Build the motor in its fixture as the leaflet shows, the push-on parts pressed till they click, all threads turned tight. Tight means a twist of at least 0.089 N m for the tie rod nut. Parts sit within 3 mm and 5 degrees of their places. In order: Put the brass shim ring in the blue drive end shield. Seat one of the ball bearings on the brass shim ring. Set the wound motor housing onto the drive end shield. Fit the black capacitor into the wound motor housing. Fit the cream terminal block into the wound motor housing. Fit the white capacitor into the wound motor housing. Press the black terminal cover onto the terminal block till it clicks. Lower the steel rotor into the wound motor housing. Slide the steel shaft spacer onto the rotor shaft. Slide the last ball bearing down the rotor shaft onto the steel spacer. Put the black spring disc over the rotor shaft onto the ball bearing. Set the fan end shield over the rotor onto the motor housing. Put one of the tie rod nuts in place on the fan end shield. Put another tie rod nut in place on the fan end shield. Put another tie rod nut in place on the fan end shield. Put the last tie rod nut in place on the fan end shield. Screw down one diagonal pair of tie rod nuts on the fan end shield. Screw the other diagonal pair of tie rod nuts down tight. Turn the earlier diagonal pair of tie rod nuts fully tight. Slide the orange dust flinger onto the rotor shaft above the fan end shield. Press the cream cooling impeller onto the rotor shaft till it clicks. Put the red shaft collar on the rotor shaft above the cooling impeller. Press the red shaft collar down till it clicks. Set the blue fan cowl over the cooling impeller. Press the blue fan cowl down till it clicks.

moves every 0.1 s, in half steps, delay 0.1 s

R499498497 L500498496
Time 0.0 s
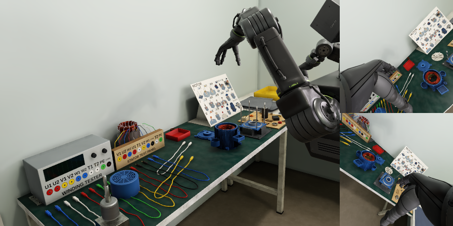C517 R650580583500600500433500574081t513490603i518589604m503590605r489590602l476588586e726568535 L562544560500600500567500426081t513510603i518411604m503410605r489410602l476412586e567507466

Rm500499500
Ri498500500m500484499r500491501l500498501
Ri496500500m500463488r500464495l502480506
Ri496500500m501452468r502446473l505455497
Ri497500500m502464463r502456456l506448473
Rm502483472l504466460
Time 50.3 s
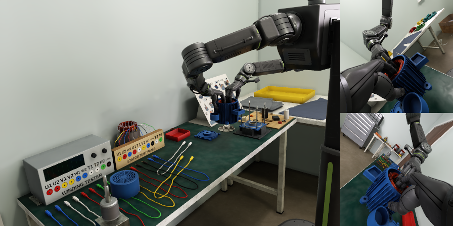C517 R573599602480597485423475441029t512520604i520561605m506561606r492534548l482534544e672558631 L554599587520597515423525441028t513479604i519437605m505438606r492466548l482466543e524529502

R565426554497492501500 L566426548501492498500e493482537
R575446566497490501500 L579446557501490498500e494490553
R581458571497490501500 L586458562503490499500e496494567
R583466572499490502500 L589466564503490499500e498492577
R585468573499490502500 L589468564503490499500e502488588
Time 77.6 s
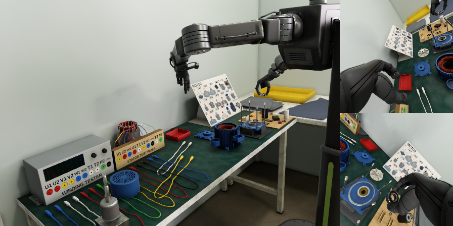C517 R623601640500600500423500563029t513518604i520559605m505559605r492535548l482534543e719556624 L514577589500600500486500401045t513489604i520432605m505432605r492466555l482467550e522513497

R417528455500528500500e397566479
R437556465500524500500e420556472
R462572477500516500500e452540470
R486582489e480530472
R498590495e493522472
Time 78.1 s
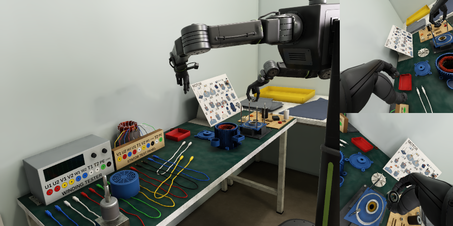C517 R609609632500600500434500576029t513518604i520559605m505559605r492535547l482534543e701569619 L514577589500600500486500401045t513489604i520432605m505432605r492466555l482467550e522513497

R503594499e497520474
R503594499e494520475
R503592499e492518476
R503586499e491518478
R503568499e491514482
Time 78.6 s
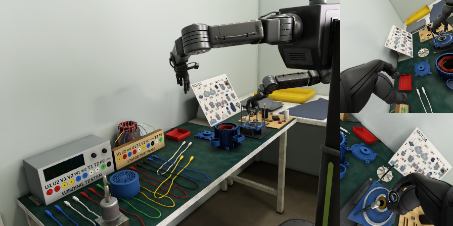C517 R608629632500600500435500576029t513518604i520559605m505559605r492535547l482534543e699573614 L514577589500600500486500401045t513489604i520432605m505432605r492466555l482467550e522513497

R504540500e494508490
R504516497
hold
hold
hold
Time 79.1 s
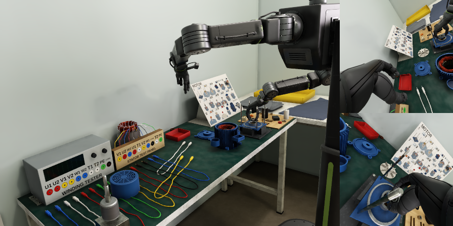C517 R609636632500600500435500576029t513518604i520559605m505559605r492535547l482534543e698575611 L514577589500600500486500401045t513489604i520432605m505432605r492466555l482467550e522513497

R502498501
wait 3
R503506499
R502512501
R502518501
R502520501
R503516499
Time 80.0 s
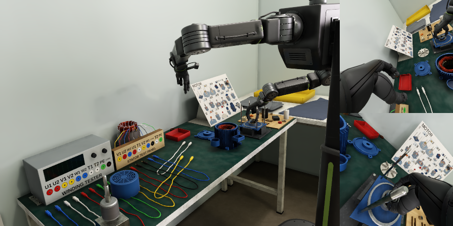C517 R608638632500600500435500576029t513518604i520559605m505559605r492535547l482534543e698575611 L514577589500600500486500401045t513489604i520432605m505432605r492466555l482467550e522513497

hold
Rt500515496r500501500l500501500
hold
hold
Rt500508499i500496499m500496499
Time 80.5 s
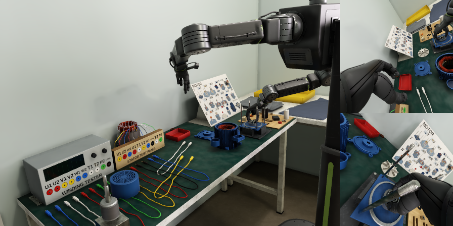C517 R608639632500600500435500576029t512518604i520559605m505559605r492536547l482535543e697576610 L514577589500600500486500401045t513489604i520432605m505432605r492466555l482467550e522513497

Rt501500500i500501500m500500501r500499500l500499500
Rt500499500m500501500
Rt500499500i500502500m500502500
Rt500499500i500503500m500503500
Rt500498500i500504500m500504500
Rt500496500i500507500m500507500r500500502l500500502
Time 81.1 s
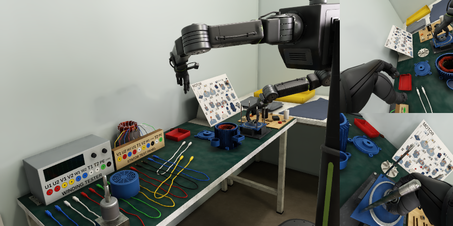C517 R608639632500600500435500576034t513515605i520561605m505561605r492535547l481534543e697576610 L514577589500600500486500401045t513489604i520432605m505432605r492466555l482467550e522513497

Rt500497500i500505500m500508501r500499503l500499503
Ri500502500m500508501r500498504l501498503
Rm500504501r500499505l501499504
R503490499m500499500
R503472499m500497500l500500503
